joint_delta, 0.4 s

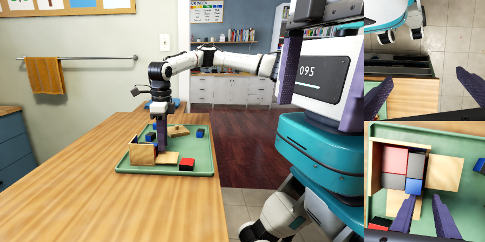R joints 101 36 -105 91 99 -81 -116, 505 -180 42, 1 0 -100, -19 -98 0, 32. L joints 125 47 -75 124 -46 107 -93, 262 172 269, 0 0 -100, 0 100 0, 128. Torso joints 289. Base. Camera 493 442 350, -9 -94 -33, -100 10 -1

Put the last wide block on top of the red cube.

R497493502482501497489500 B500500500
